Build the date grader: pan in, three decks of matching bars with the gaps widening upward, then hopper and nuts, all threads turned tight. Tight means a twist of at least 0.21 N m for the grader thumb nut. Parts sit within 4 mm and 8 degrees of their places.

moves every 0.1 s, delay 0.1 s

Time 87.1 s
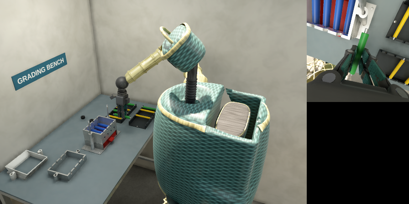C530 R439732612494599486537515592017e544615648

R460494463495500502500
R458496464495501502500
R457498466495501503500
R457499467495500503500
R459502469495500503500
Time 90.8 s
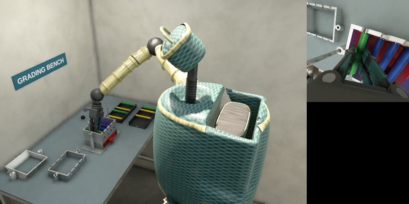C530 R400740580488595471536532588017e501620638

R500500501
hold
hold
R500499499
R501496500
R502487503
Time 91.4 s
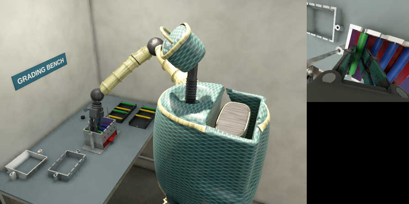C530 R400740580488595471536532588022e501620638

R502477509
R501473521502500499500
R500476533503500498500
R498483544504500498500
R498491552504500498505
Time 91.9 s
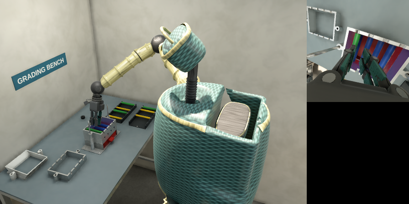C530 R401729589489596473536529589022e508617640

R500496555504500498500
R503500554505500498500
R508506553505500498500
R512510551505501498500
R517515550505501499500
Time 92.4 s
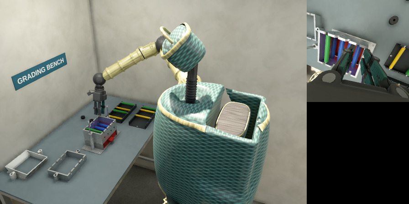C530 R402728618492598480537521591027e515619644

R520518548505500499500
R523520546505500498500
R523520544505500498500
R523520545505500498500
R522520545505500498500
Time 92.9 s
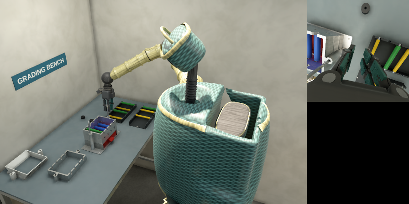C530 R413737644495599488538513592027e524624648

R521520546505500498500
R520520545505500498500
R519521542505500499500
R516522536505500499500
R510520524
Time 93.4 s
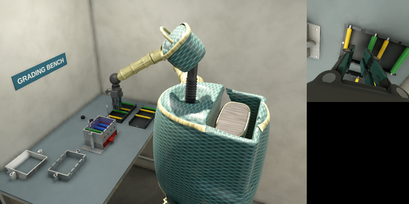C530 R425749668498600496538504592027e529631651

R505516513502500499500
R502509504502500499500
hold
hold
hold
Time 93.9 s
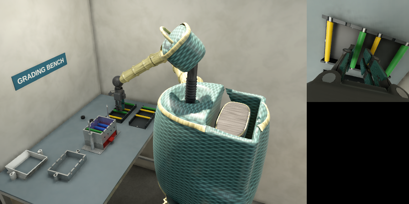C530 R428756675500600500538500592027e528634651

hold
hold
R499499499
R499498498
hold
hold
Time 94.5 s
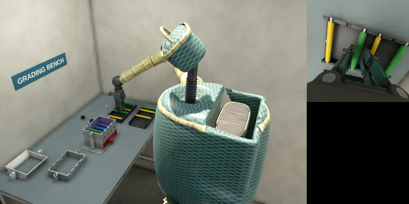C530 R428755675500600500538500592027e528634651

R500501500
R500506499
R499512499
R499513499
R500511499
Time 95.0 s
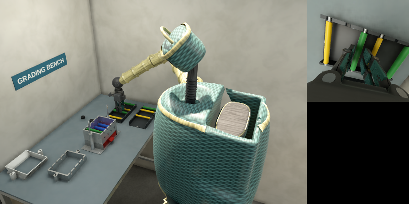C530 R428759675500600500538500592027e527635651

R500507499
R500504499500500501485
R500502499
R501501499500500500500
hold
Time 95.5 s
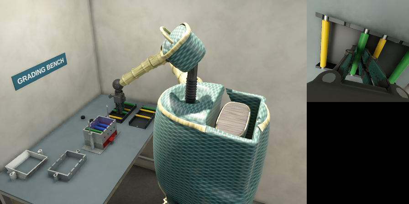C530 R428762675499600500538501592017e526637651

hold
R500500499500500500494
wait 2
R500487499
R499473498
R492462489502500499500
R484459479504500498500
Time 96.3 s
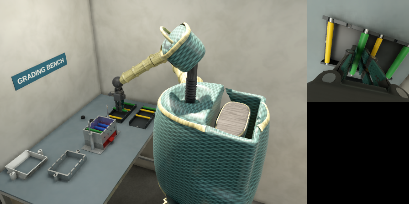C530 R427755674499600500538500592017e528635651

R475463470505500497500e478470487
R471469464505500497500
R469475460505500498500
R469479460505500498500
R468482459504500498500
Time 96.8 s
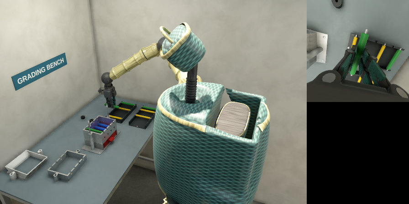C530 R413738657503600509538491592017e517620645

R467484458504500498500
R469487456505500498500
R471489453505500499500
R476491451505500499500
R484492449505500498500
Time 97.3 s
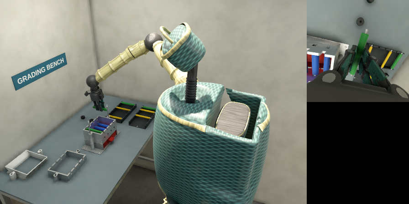C530 R397731634506598518538481591017e498612633

R501494450504500498500
R519496453504500498500
R533498463504500499500
R537500472504500498500
R531504482
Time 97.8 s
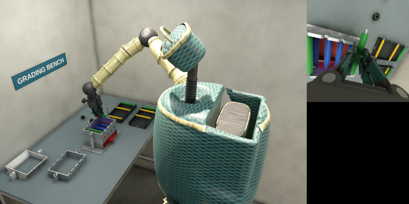C530 R403729610509596526537472589017e490601623

R521507490501501498500
R510505496501501499500
hold
hold
hold
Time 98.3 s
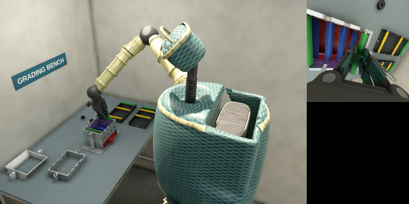C530 R411732606511595528537470588017e491598622

hold
hold
R500500500
R501500500
hold
R500500500
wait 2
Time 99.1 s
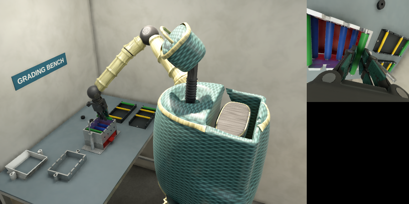C530 R411732606511595528537470588017e491598622

R499506499500499500500
R499512499
R499515500500499500500
R499514500
R500512499
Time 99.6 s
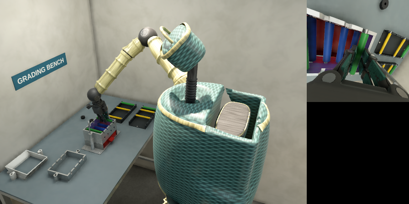C530 R410737606511595528536470588017e489601622

R501510499
R500505499
hold
R500501500
hold
R500500500
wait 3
R500500499500500500510
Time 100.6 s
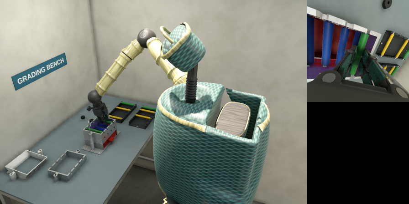C530 R410740606511595528536470588017e487603622

R500500499500500500505
hold
R500500500
hold
hold
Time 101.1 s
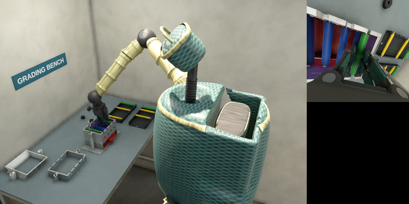C530 R410740606511595528536470588022e487603622

R500498499
R499492497
R498485495
R495479496
R492478500499500500500
R486481511498500500500
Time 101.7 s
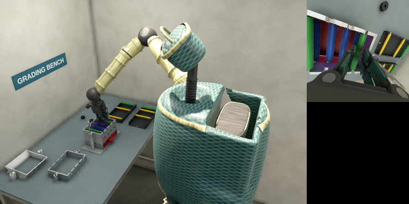C530 R409733605510595528536470588022e488600622

R479487525497500501505
R478494538497500501500
R482499546497500501500
R491504549497500502500
R499507551497500502500
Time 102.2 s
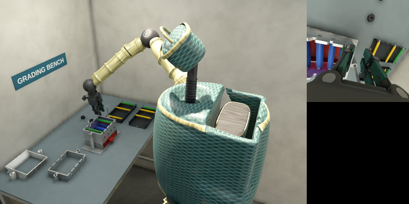C530 R400729622509597523536475590027e492604626

R508510550497500502500
R514511548497500502500
R518512547497500502500
R521513545497500502500
R524514544497500501500
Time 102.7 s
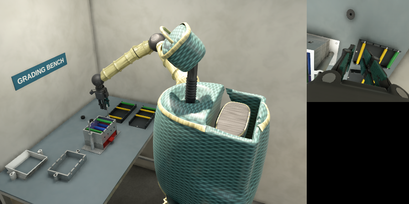C530 R406735649506598516537483591027e504613637

R526514543497500501500
R526513542496500502500
R526513542496500502500
R527513541497500501500
R527513542497500501500
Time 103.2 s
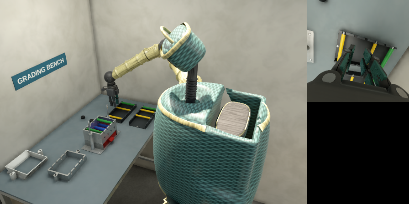C530 R420742672503600509537490592027e520623646

R526513542497500501500
R526512542497500502500
R525512540497500502500
R523512539497500501500
R518512533498500501500
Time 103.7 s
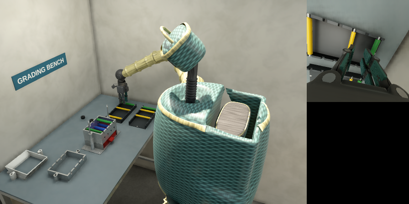C530 R434749695501600503537497593027e532633652

R513511526499500501500
R510510518499500500500
R506509511
R503506505500500501500
hold
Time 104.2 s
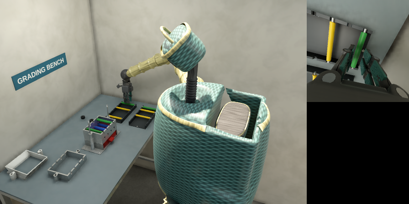C530 R440755706500600500537500593027e534641653

hold
hold
hold
hold
hold
R499499498
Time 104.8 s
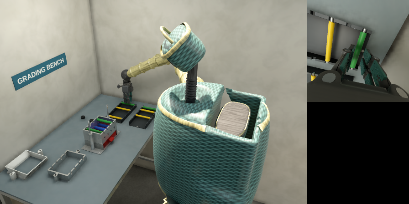C530 R440756706499600500537500593027e534641654

hold
hold
hold
R500505499
R499512499
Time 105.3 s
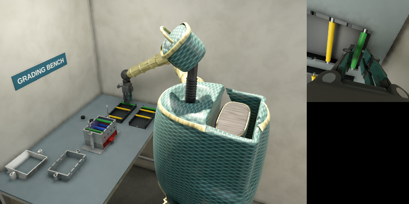C530 R440756706499600500537500593027e534641654

R499514499
R500511499
R501507499500501500500
R500503499500501500485
R499501499
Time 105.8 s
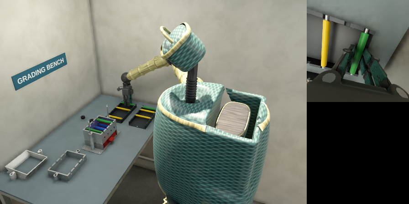C530 R440762706499600500538501592027e532644654

hold
hold
R500490499
R500480497500500500494
R496474490
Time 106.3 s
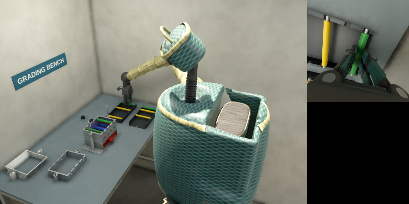C530 R440760706499600500538500592017e532644654

R491476481
R483478469
R477479460
R474480455
R474482454
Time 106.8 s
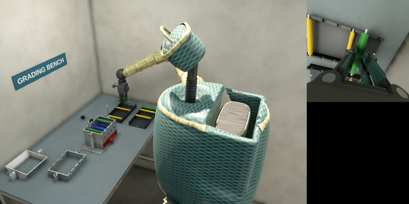C530 R432748691499600500538500593017e533635652

R473484453
R473485455e481482491
R471485455
R470485456
R469485456
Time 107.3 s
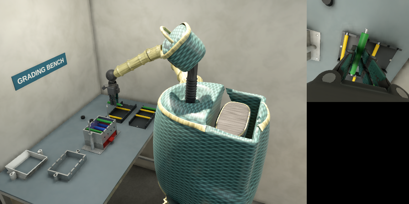C530 R417740667500600500538500592017e524626648

R468485457
R469487456
R470488455
R474488453
R478489451
